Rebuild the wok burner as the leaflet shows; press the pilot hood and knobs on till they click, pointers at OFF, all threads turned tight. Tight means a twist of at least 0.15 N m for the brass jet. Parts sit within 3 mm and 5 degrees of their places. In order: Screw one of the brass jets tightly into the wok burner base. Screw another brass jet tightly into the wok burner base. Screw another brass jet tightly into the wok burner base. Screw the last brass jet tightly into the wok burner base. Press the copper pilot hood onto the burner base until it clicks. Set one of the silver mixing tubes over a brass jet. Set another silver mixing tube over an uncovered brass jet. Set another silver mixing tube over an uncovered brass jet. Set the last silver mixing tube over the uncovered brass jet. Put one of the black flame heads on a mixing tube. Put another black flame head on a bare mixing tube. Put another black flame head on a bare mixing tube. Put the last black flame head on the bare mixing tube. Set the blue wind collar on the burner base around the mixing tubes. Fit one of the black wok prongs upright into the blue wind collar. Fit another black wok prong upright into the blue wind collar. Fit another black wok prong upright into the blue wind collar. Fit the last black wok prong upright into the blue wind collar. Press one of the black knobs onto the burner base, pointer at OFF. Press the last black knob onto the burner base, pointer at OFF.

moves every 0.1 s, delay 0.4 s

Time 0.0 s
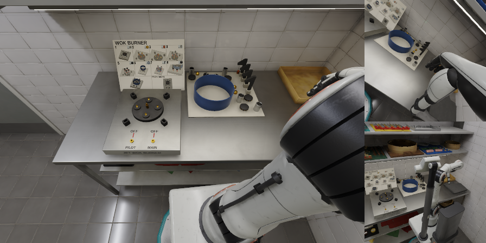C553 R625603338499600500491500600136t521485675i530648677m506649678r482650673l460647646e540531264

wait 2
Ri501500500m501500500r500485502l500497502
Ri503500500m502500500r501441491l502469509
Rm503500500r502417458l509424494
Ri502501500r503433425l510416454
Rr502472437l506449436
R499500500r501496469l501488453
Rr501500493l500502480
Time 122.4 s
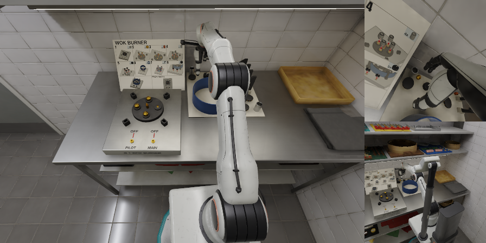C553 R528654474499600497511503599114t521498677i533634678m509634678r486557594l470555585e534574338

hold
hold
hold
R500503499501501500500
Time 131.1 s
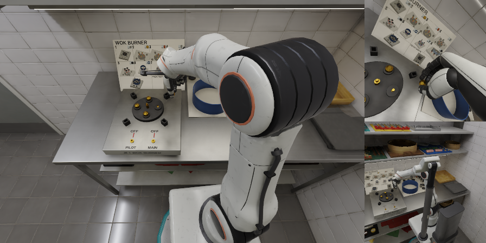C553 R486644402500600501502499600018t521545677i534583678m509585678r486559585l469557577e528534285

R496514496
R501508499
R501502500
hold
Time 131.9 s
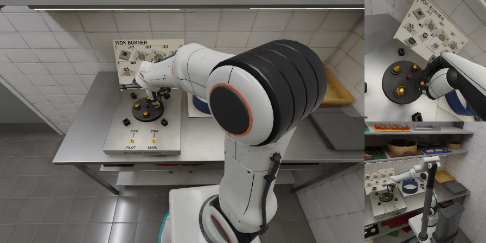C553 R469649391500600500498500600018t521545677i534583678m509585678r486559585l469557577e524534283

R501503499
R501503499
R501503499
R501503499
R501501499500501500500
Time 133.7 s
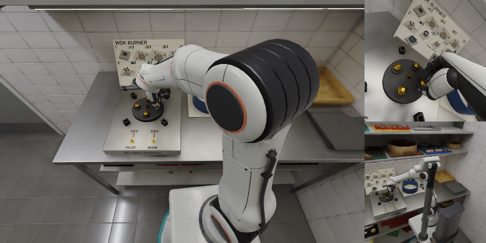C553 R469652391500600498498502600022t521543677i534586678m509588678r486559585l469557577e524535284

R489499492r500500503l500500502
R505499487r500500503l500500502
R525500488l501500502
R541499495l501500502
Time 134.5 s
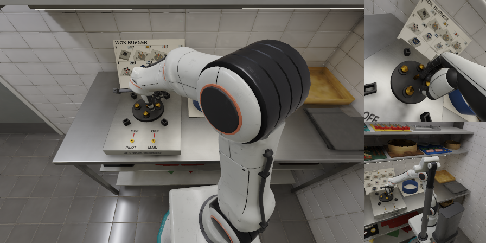C553 R465652388501600500498500600027t521544677i534588678m510595680r486557593l469557582e523535283

R458499499i500499500
R460498491t506503500i500501500l500500501
R478498488t507508499
R503500485t502502500
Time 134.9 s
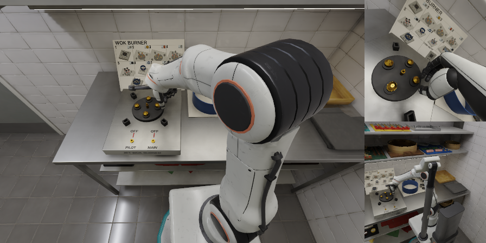C553 R475653393500600499498501600023t521544677i534589678m509588678r486557593l470556584e525535284

R527499488
R544498495t499500500
R545501503
R529501514i499496499m500493498
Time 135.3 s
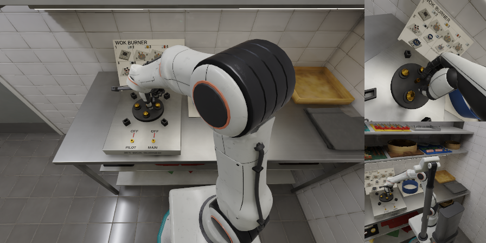C553 R461653390501600499498501600023t521544677i533589678m509588678r486557593l470556585e520536286

R500500517i499493498m500499499
R470499510
R457499499i501500500m500501500
R459498491i500501500
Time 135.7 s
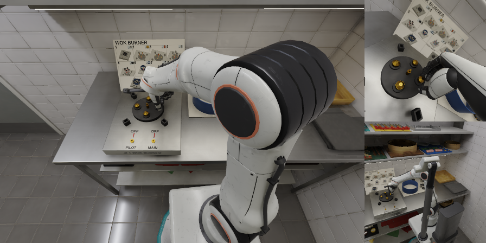C553 R475652389500600500497500600026t522545677i534594679m509589678r486557593l470556585e526534281

R478498488t507508498
R504500485t502502499
R527499488t499500500
R543499495t499499500
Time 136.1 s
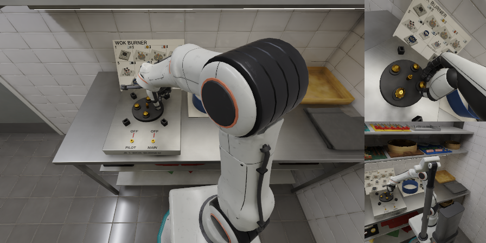C553 R467653393501600498498502600030t516537678i534588678m509588678r486557593l470556585e521536287

R544501504m499493498
R529501514m499492497
R501500516i499493499m500499500
R470499510i500498500
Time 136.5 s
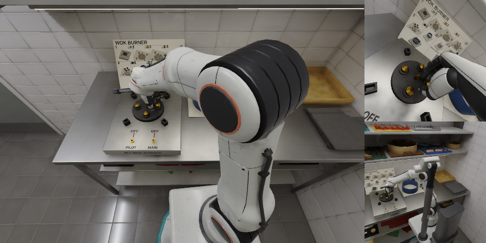C553 R465652388501600500497500600026t522545676i533589678m510595680r486557593l470556585e523535283

R457499499
R460499491t506504500
R478498488t506508500i500501500
R504499485t501502500
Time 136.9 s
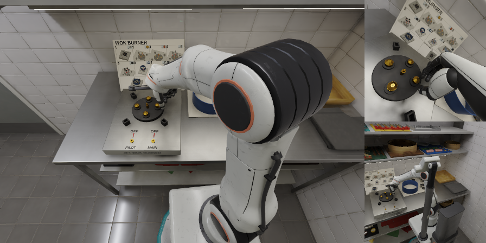C553 R475653393500600499498501600023t521544676i533589678m509588677r486557593l470556585e525535284

R527499489
R544499495
R544501503
R528501514i499496499m499492497
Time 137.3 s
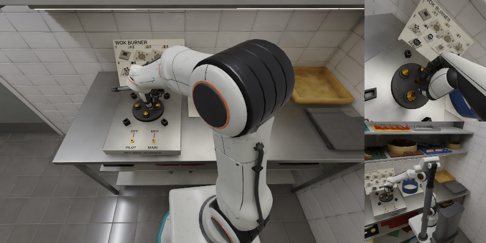C553 R461653390501600499498501600023t522544677i534588678m509589678r486557593l470556585e520536286

R500500517i499492499m500499499
R470499510i500498500
R458499499
R460499491i500501500
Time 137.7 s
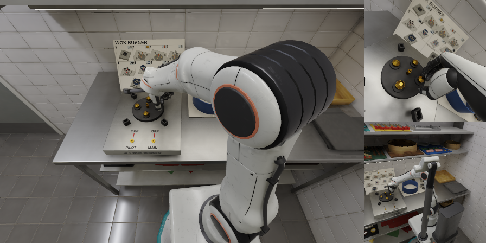C553 R474653389500600500498500600026t522545676i535595679m509590678r486557593l470556585e526534281

R478498488t506508499
R504500485t501502500
R527499488
R543499495t499499500
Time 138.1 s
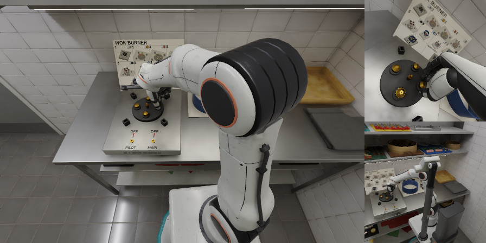C553 R467653393501600498498502600029t517537677i534588678m509588677r486557593l470556585e521536287

R545501504
R529500514m499492498
R500500516i498493498m500499500
R470499510
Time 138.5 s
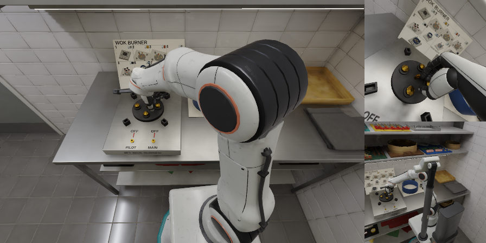C553 R465653388501600500497500600026t522545677i534589678m510595679r486557593l470556585e523535283

R458499499i500499500
R460498491t506503500i500501500
R478498488t506508499
R503500485t501502499i500501500
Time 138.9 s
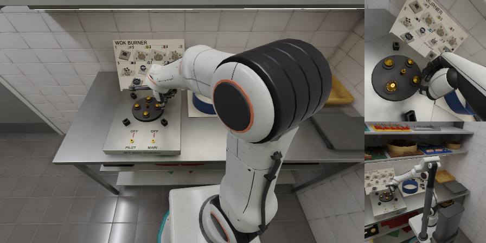C553 R475653393500600499498501600023t521544676i534589678m509588677r486557593l470556585e525535284

R527499488t500501500
R544498495
R545501504
R528501514m499492497
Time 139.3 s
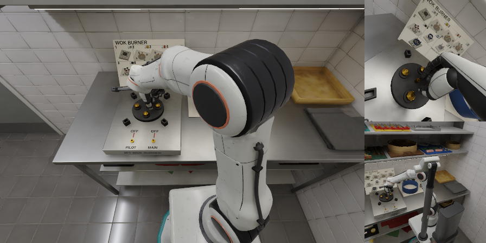C553 R461653390501600499498501600023t522544677i533589678m509588678r486557593l470556585e520536287

R502500515i499493499m499499500
R478499506i500498500
R474499496
R487498493
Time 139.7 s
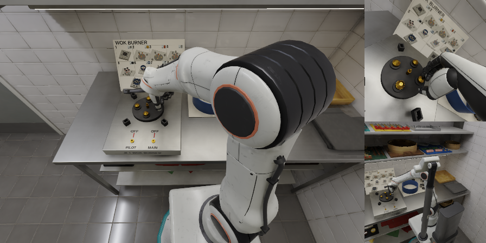C553 R474653389500600500498500600026t522545677i534594679m509590678r486557593l470556585e526534281

R499498495i500501500
Rt502503499
Rt502503499
hold
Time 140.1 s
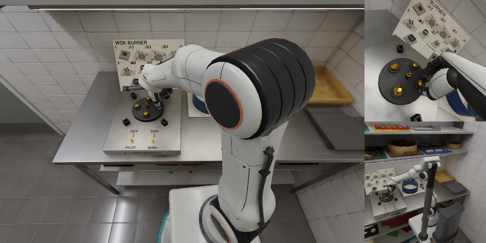C553 R470653392501600499498502600026t518541677i534588678m508588678r486557593l470556585e523535285

Rt501502500
Rt500502500
R501499500
hold
hold
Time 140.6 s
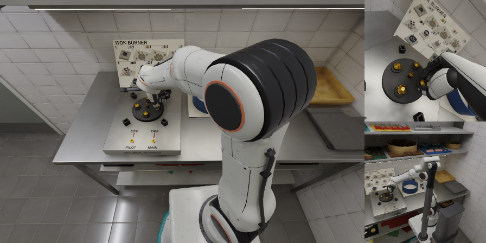C553 R469653391501600499498501600023t522544677i534589678m508589678r486557593l470556585e523535284

R493499503t499502499
R484499505
R479500501
R482499495t500504499
R497499489501500501500t500500501
R513499487t500499501
R533499491
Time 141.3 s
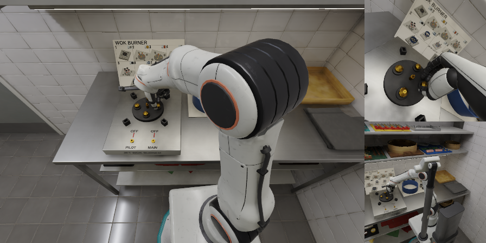C553 R466653392500600499498501600025t521543677i534589678m508589678r486557593l470556585e521536286

R545500498t500499500
R538501509m500492497
R517500517i499493499
R484499514m501500500
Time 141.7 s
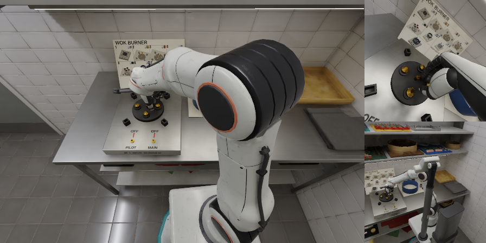C553 R464653389500600500498500600024t521545677i534589678m509591679r486557593l470556585e522535284

R461499505i500499500
R458499494
R466498490t509508499m499500500
R491499487t504506499
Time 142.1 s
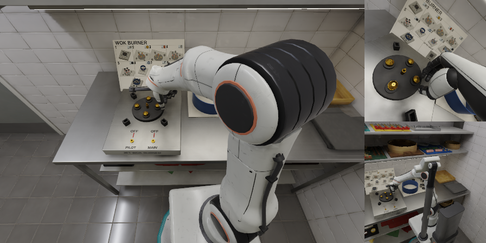C553 R476653392499600500498500600023t521544677i534589678m509588677r486557593l470556585e526534283

R515500486t501501500
R536499491
R546499498t499499500
R538501509m500492498
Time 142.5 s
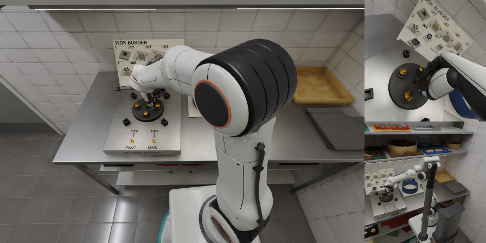C553 R461653392500600500498500600024t521543677i534588678m509588678r486557593l470556585e520536287

R517501517m500498499
R484500514
R461498505m500501500
R458498494
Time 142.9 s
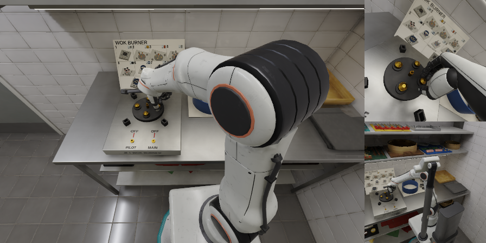C553 R473653389499600500497500600027t522544677i535595680m509590678r486557593l470556585e526534281

R466498490501500500500t509508499
R491499486t504506499
R515499486t501502500
R536498491t499500500
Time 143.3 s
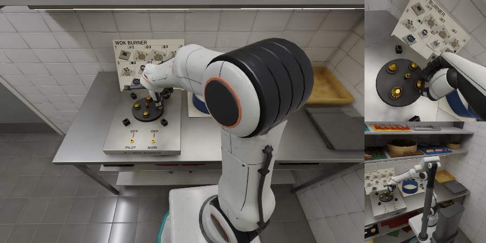C553 R469654393500600499498501600030t513537677i534588678m509588677r486557593l470556585e522536286

R546499499
R538501509m499492498
R518501517
R484500514m500499500
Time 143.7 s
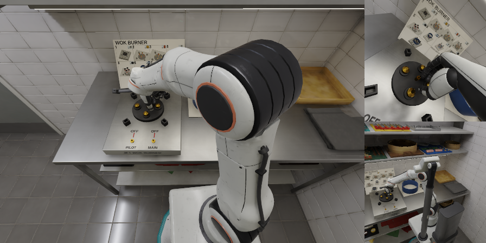C553 R464653389500600500498500600023t522545676i534588678m509591678r486557593l470556585e522535284

R461499505m500501500
R457499494
R465497489t512507500
R490498486t506507499
